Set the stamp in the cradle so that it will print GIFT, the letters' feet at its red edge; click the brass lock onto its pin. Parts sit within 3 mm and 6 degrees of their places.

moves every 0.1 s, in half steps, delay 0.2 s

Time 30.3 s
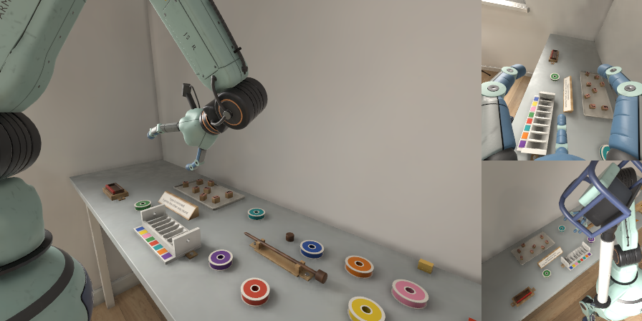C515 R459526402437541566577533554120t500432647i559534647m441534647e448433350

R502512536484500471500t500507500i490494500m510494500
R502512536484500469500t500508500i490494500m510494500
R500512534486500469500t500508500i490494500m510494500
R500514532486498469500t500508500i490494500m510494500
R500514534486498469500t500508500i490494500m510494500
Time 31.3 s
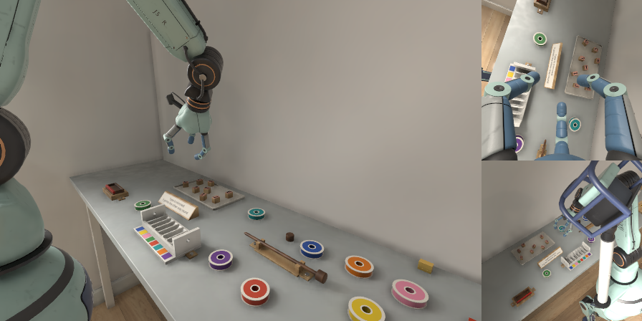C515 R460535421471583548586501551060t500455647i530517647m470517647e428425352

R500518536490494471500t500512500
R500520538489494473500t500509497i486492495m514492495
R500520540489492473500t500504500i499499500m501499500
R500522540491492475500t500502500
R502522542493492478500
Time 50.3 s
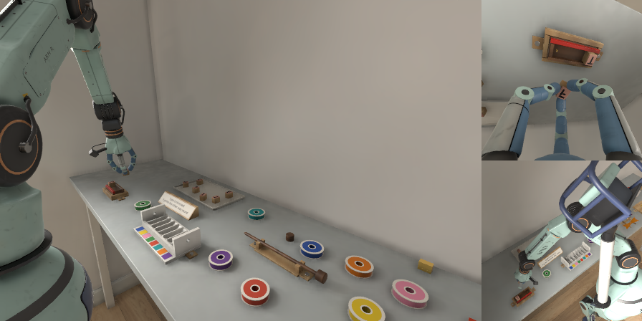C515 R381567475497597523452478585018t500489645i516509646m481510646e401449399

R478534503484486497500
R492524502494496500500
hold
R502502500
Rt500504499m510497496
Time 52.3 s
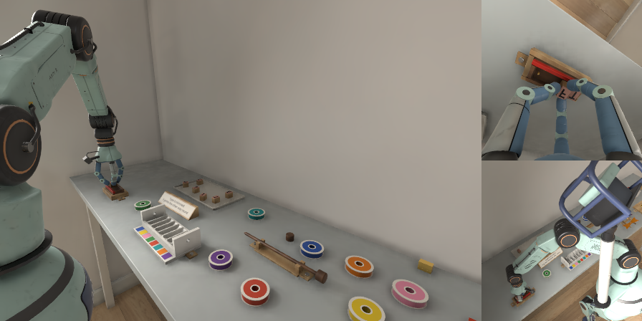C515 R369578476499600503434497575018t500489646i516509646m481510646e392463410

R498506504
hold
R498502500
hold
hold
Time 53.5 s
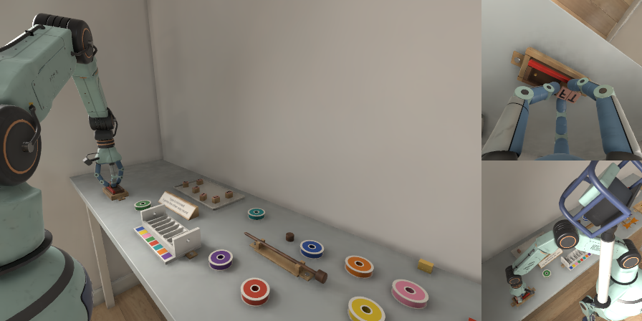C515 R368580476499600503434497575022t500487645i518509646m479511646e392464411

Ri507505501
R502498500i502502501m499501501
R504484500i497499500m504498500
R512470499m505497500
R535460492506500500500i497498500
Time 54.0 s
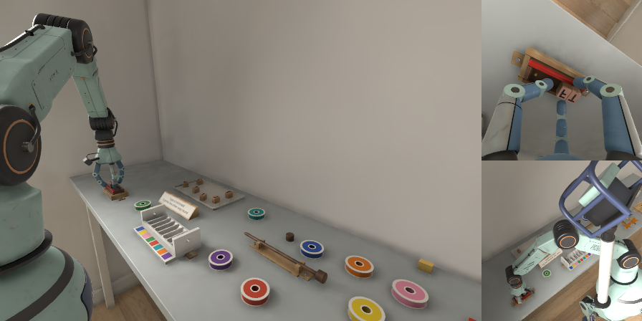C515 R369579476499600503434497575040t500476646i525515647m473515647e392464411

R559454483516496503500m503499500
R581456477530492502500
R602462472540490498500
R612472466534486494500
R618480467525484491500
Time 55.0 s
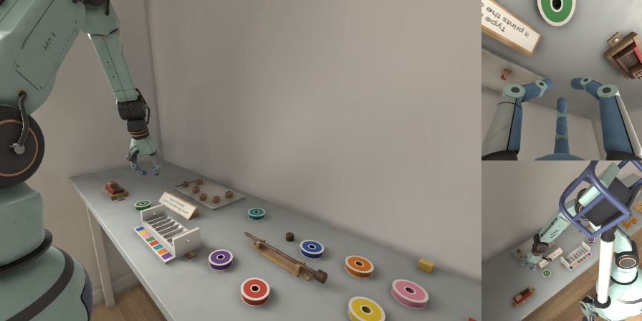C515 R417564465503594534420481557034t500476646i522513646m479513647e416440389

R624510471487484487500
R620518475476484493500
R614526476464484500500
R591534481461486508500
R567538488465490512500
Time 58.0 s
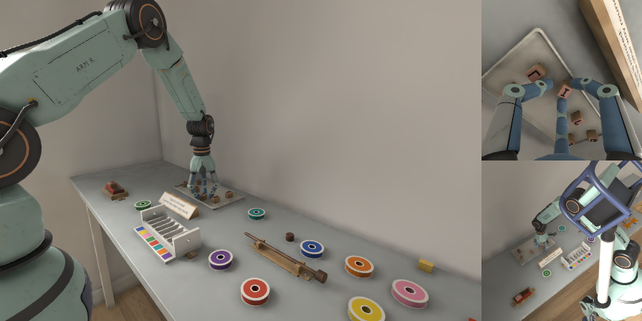C515 R464584454500600500407500537034t500476646i522513646m479513647e441459399

Rt500505500i496497500m505497500
Rt500504500i500500499m501500500
Rt500505500i500501499
Rt500505500m500501499
Ri500501500
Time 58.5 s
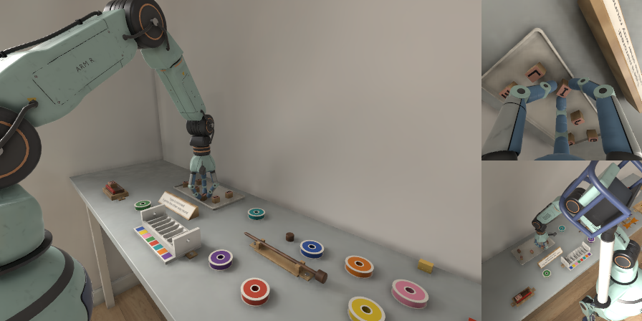C515 R464584454500600500407500537024t500483646i519510647m482510647e441459399

Rt500505500
Rt500501500i498499500m503499499
Rt500503498i494497498m508496497
Rt500505496i490494495m511494495
R498494502
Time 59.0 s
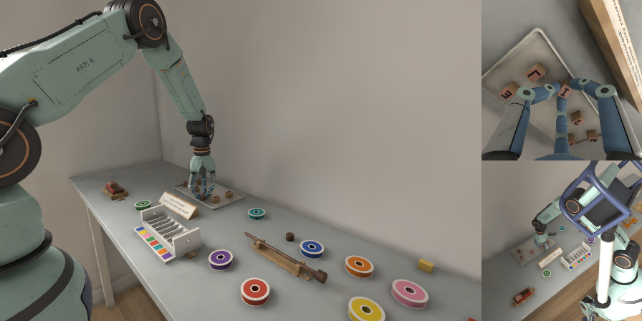C515 R464584454500600500407500537021t500488647i520511647m482510647e441459399

R496480502i491496496
R482462503502502498500t500504498
R460448508508502496500
R435444510520504493500
R415450513535508490500
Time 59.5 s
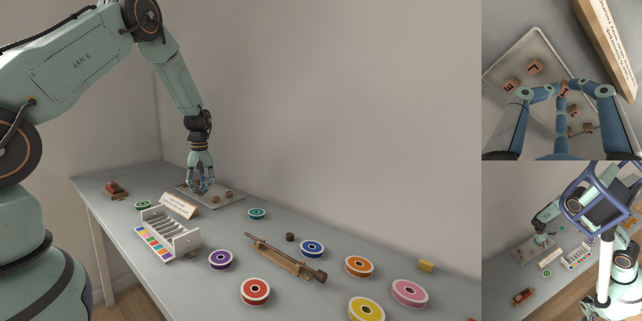C515 R462578455501600502408500538018t500489645i519509646m483509646e439456397

R401460516539512492500
R391468520534514498500
R383476523526514505500
R381484523513516513500
R376490525505518516500
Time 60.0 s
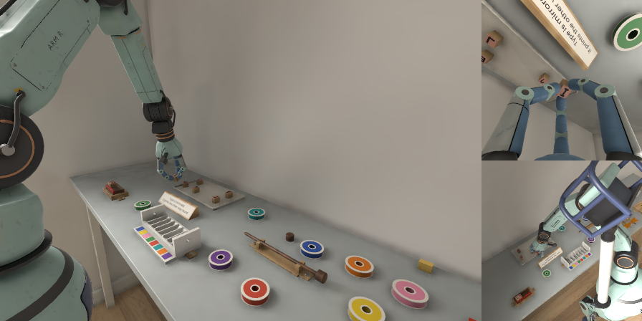C515 R436566460508595531412492546018t500489645i519509646m483508646e425441387

R378496525503516516500
R376502525499516516500
R378506525495518516500
R382514525485518513500
R386520526471518510500
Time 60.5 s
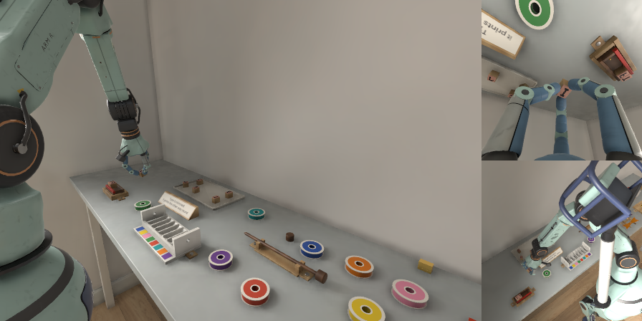C515 R402564466500594533422479559018t500489645i519509646m483508646e412440389

R400528524464516506500
R421534522460512500500
R447534513468508498500
R472532506482504499500
R490524501
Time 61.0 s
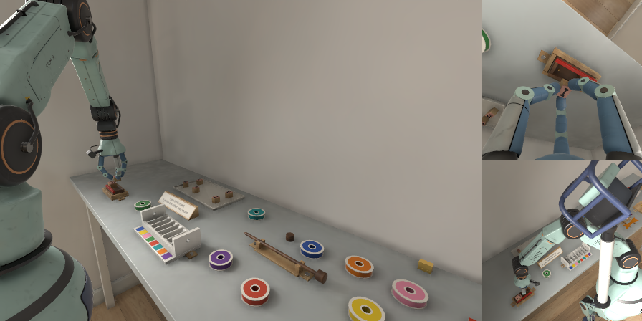C515 R375571471499600505433496574018t500489645i519509646m483508646e398453403

R498510500500500500500
hold
hold
hold
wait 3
R500502502502500502500
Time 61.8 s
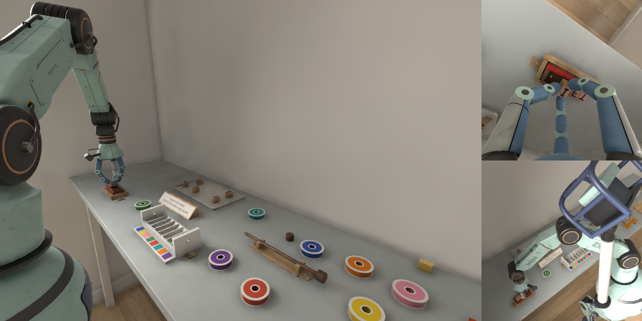C515 R373575472500600500433500575018t500489645i519509646m483508646e394459408

R502506504506498504500
R502508506508496506500
R500506504
R498506504
R498506502t500503499i491498497m510496496
R500506500
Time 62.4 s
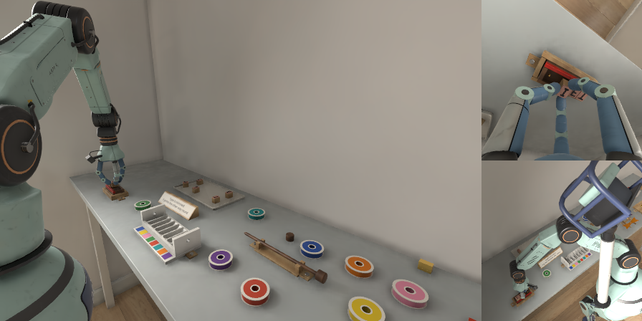C515 R373576473496600504432495573018t500489645i519509646m483508646e395459408

R500506500
R500506500
R498506502
R498508504i491497496
R498506504m510497495
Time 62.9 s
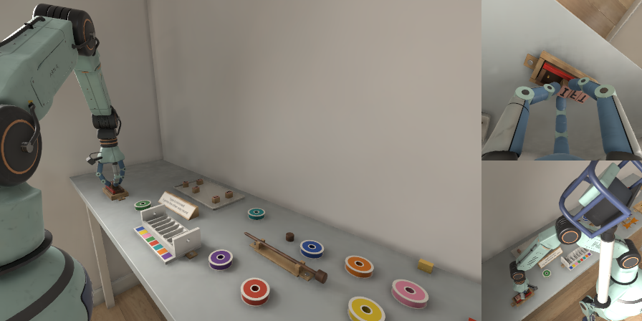C515 R373578473496600504432495573018t500489645i519510646m483508646e395460408

R498504502
hold
Rm510497496
hold
hold
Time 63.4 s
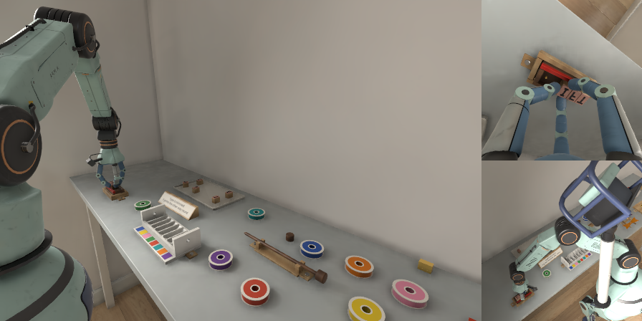C515 R372580474496600504432495573018t500489645i519510646m484508646e395461409

Rt500502499i493498498m507498497
Rt500501499i498499499m502499499
Rt500499500i501501500m499501500
Rt500496500i503502500m497502500
Rt500493500i505503500m496503500
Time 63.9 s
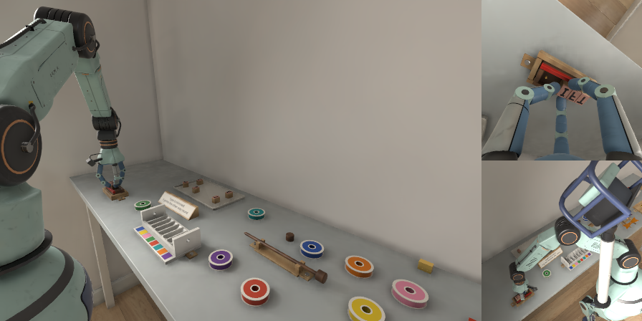C515 R372580474496600504432495573019t500488645i519510646m483509646e395461409

Rt500488501i506505500m494504500
Ri503503500m497503500
Ri498500501m499501501
R502496500
R506484502
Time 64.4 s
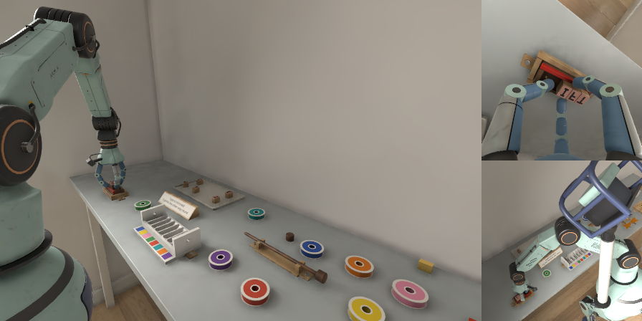C515 R372580474496600504432495573036t500477646i525514646m477513646e395461409

R514470503502500500500
R536460506514502501500
R562458509528508502500
R585462513540516502500
R601472514542520500500
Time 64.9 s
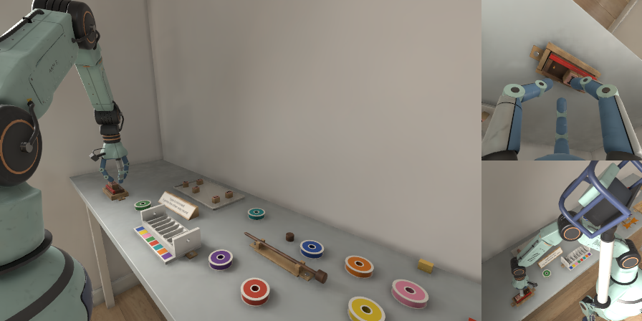C515 R378573475496599512433489574034t500475646i522512647m478512647e398456406

R613480518528524500500
R619490521512526501500
R625498525504528500500
R625504525498530502500
R621514525482530503500
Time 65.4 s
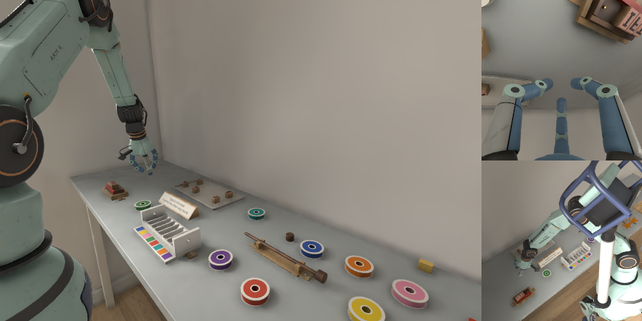C515 R408567481501593537450468581034t500475646i522512647m478512647e412447398

R609520524466528506500
R583528521456522508500
R559532515456516508500
R534534508472508504500
R516528503488502501500
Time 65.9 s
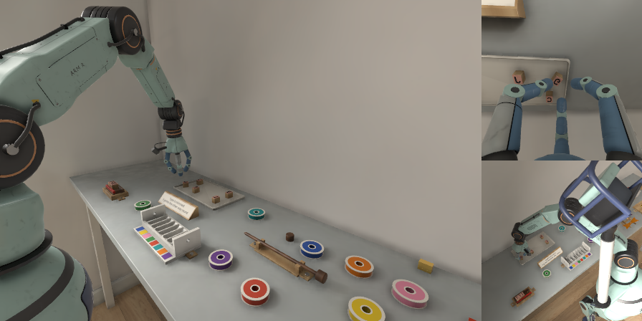C515 R436572487502600510473491596034t500475646i522512647m478512647e424461407

R504516500
hold
R500500500500500500500
hold
hold
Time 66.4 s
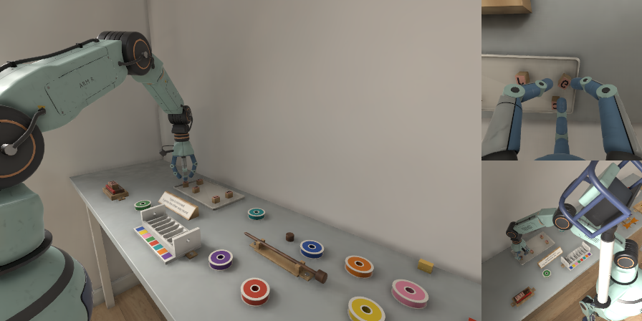C515 R440577487500600500475500597034t500475646i522512647m478512647e426472413

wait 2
R498506500
R498514500500502500500
R500522500500504500500
R500528500500504500500
R500524500
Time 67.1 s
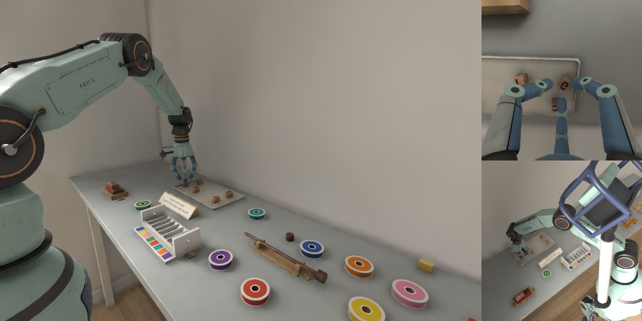C515 R439579487500600500476500597034t500475646i522512647m478512647e426473414

R500518500
hold
hold
hold
hold
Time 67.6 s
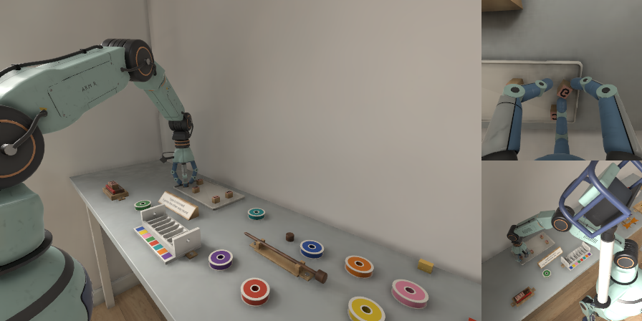C515 R439584487500600500478500597034t500475646i522512647m478512647e427476415

hold
Rt500504500i495497500m505497500
hold
Rt500504501i495497500m505497500
Rt500504500i499500499m501500499
Rt500505500i499500499m501500499
Rt500506499
Rt500505500
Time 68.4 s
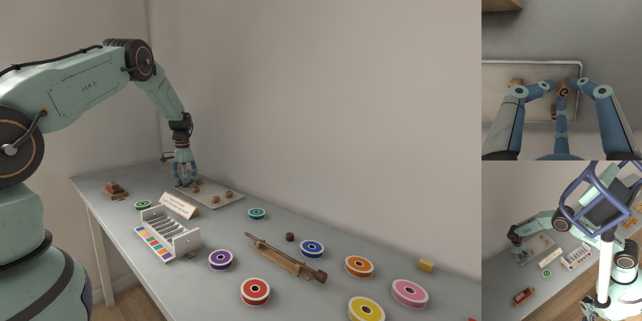C515 R439583487500600500478500597025t500480647i519510647m481510647e427476415

Rt500505500
Rt500504500
Rt500500499i498500499m502500499
Rt500502498i494497497m506497497
Rt500505497i490495496m510495496
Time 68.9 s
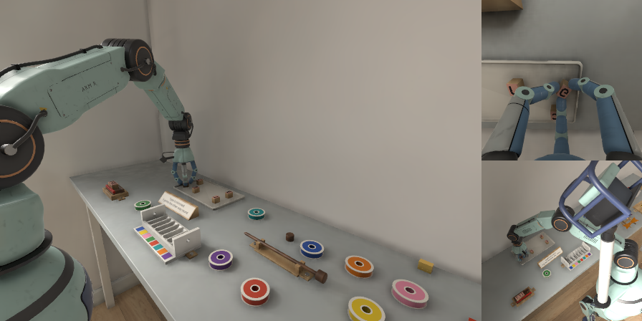C515 R439584487500600500478500597021t500488646i519510647m481510647e427476415

R498492500i490495496m511495496
R494478500t500505498
R482462495506500498500i490496496
R463450488518498497500
R439446481534492494500
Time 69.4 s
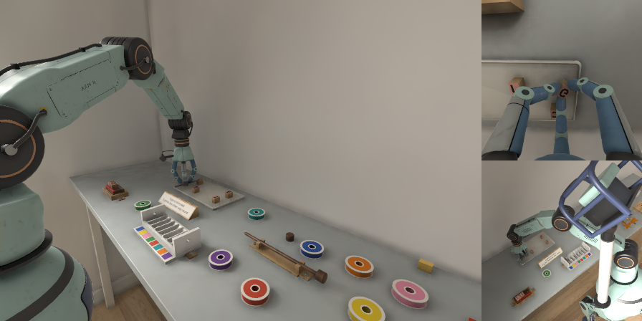C515 R439581487500600500478500597018t500489645i518509646m482509646e426474414

R421454474549484491500
R402464466544478492500
R386472464526474497500
R378482465510472499500
R378494467500470498500
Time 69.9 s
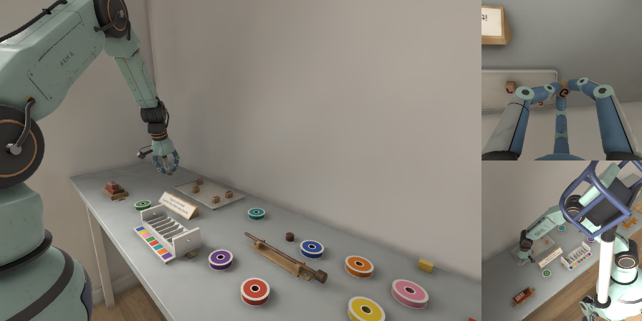C515 R421569482504595532467471590018t500489645i518509646m482509646e418450400

R380502467490470499500
R386510470474470499500
R403520477460474496500
R425528484452480493500
R449530489460486496500
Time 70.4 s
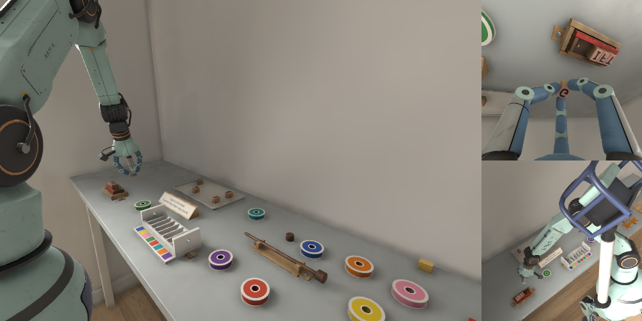C515 R389567472497596528443475578018t500489645i518509646m482509646e405446397

R472530494478492499500
R490524497490498499500
R498512500
R500504500500500500500
hold
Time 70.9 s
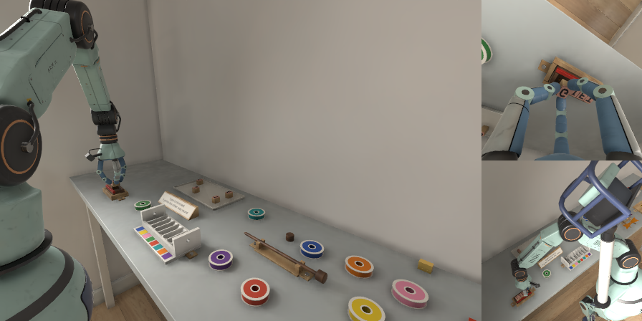C515 R376575468500600500434500575018t500489645i518509646m482509646e396457406

hold
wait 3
R500500502502500500500
R500504504506500502500
R498508506506498504500
R498508504
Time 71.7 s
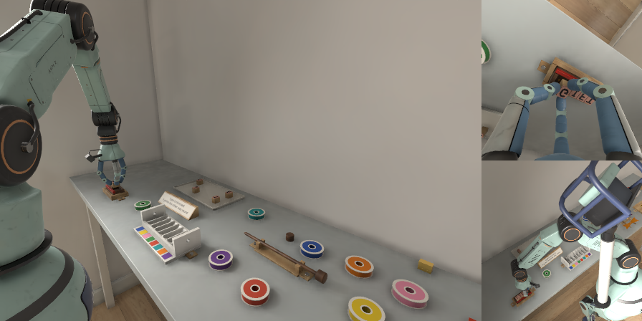C515 R376575469500600501434499575018t500489645i518509646m482509646e396457406

R498506504502500500500
R498506502
R500506500
R500506500i490497496m511496495
R500506500
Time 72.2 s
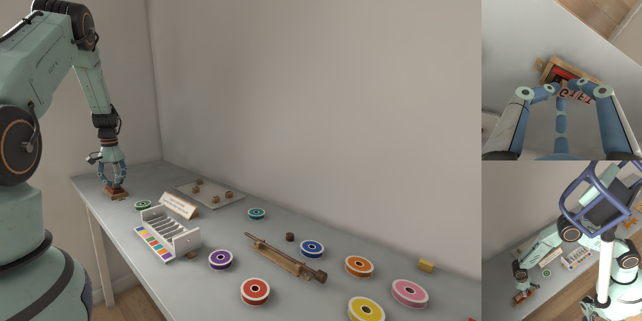C515 R375577470498600504433496574018t500489645i518509646m482509646e396457407

R498506502
R498508504
hold
R500504502
hold
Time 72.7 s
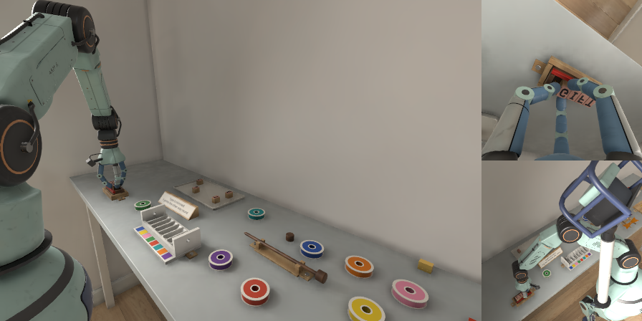C515 R375579470498600504433496574017t500489645i518509646m483509646e396459407

hold
hold
R500500500t500504498i491498496m509497496
Rt500501500i496499499m504499499
Rt500499500i501500500m499500500
Rt500497500i502501500m498501500
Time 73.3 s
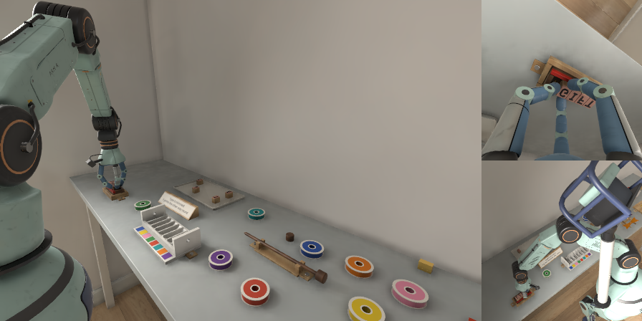C515 R375579470498600504433496574018t500489645i518509646m483509646e396459408

Rt500495500i504502500m496502500
Rt500488501i506505500m494504500
Rm496504500
Ri500502500m500501500
Rt500496500
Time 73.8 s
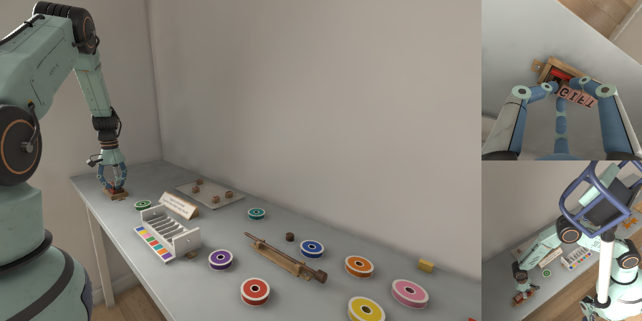C515 R375579470498600504433496574027t500483646i522511646m479511646e396459408

R500488500i497499500
R500470500
R500446500510500503500
R500428498522500503500
R500426496532500506500
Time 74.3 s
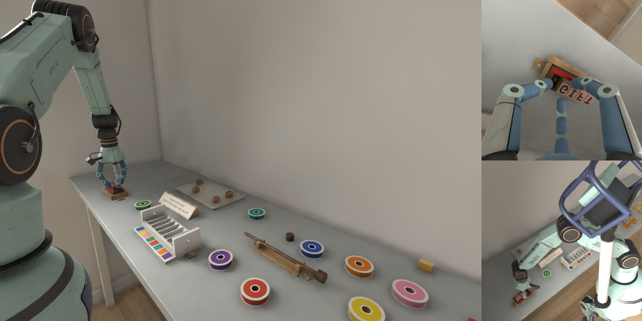C515 R375576470498600504433496574034t500475646i522513646m479512646e396457406

R500436498538500506500
R500448498532500506500
R500462498520500503500
R500480500
hold
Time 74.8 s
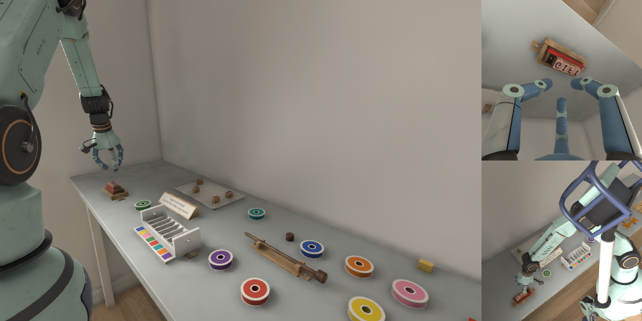C515 R375559470493595531434472570034t500475646i522513646m479512646e400441391

R500498502
hold
hold
B500497500
B500493500
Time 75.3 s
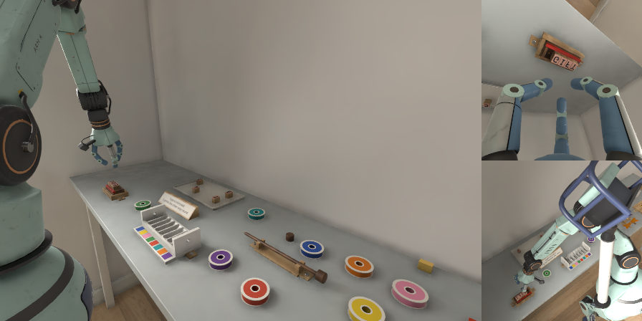C515 R375556470493594534434470569034t500475646i522513646m479512646e401439389

B501487500
B501481500
B501476501
B501472501
R500500498 B501469500
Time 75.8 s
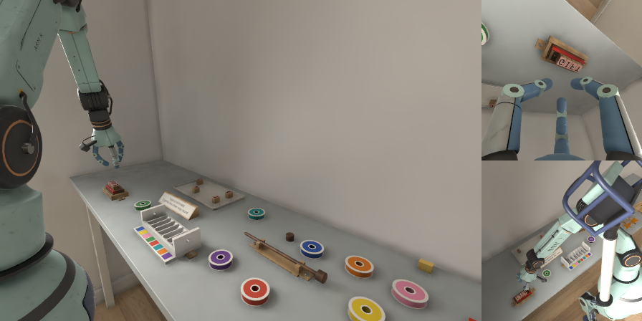C515 R379556467493594534434470569034t500475646i522513646m479512646e405439385

B501466500
B501465501
B502465501
B502467500
B501469500
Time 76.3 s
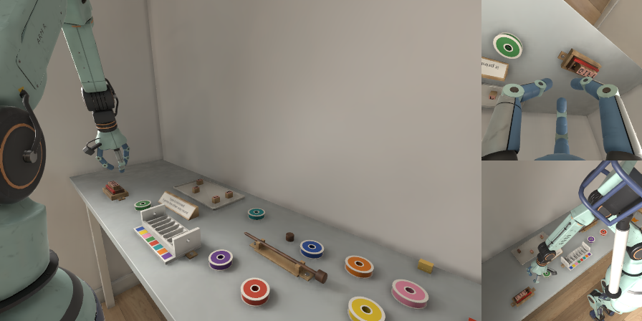C515 R390556453493594534434470569034t500475646i522513646m479512646e416439372

B501471501
B501475501
B501480500
B501485500
B500491500
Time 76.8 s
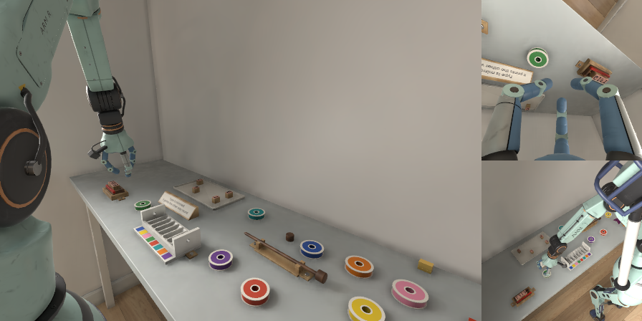C515 R401556441493594534434470569034t500475646i522513646m479512646e427439360

hold
hold
hold
hold
hold
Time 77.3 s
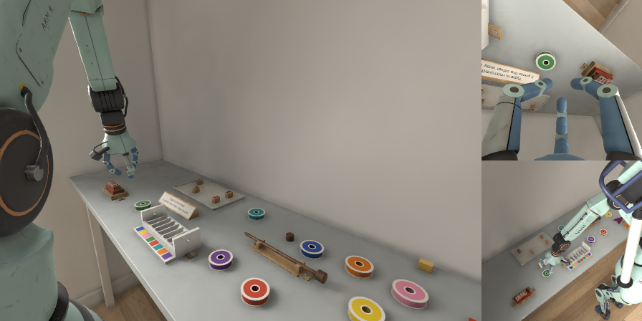C515 R404556438493594534434470569034t500475646i522513646m479512646e430439357

hold
hold
R514500493
R533500484
R558500473500504502500
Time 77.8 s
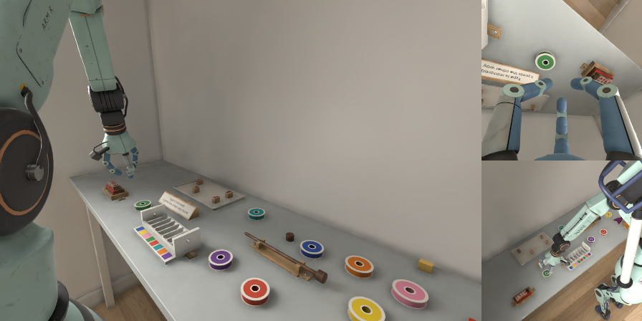C515 R404556438493594534434470569034t500475646i522513646m479512646e430439357

R580502462498506502500
R601502452496508502500
R615504444496514502500
R620506441496518502500
R617506442494520500500
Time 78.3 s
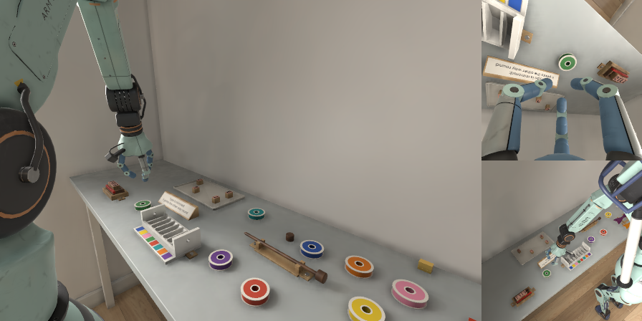C515 R422556430493594534437470572034t500475646i522513646m479512646e439435351

R617506442494522500500
R617508444494524500500
R621508443494526498500
R621508443496526498500
R619508443496528496500
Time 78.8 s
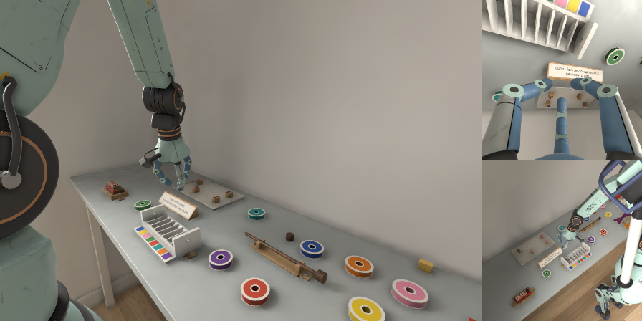C515 R455558414498595531453472584034t500475646i522513646m479512646e450432341

R619508445496530496500
R617508446496530496500
R617508446496530494500
R619508447498532492500
R619510447500534492500
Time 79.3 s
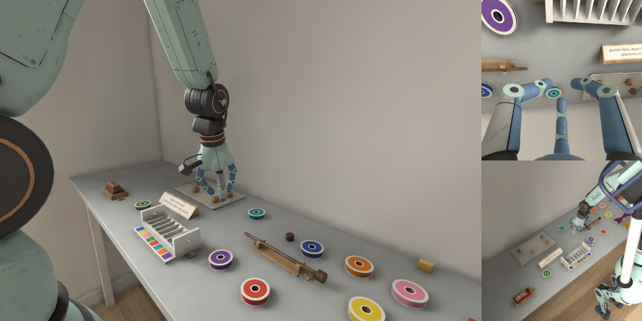C515 R488560399507596527476475594034t500475646i522513646m479512646e460431336

R617510448500534492500
R617510448500534492500
R619512449500534494500
R619512451502534494500
R619512451504536494500
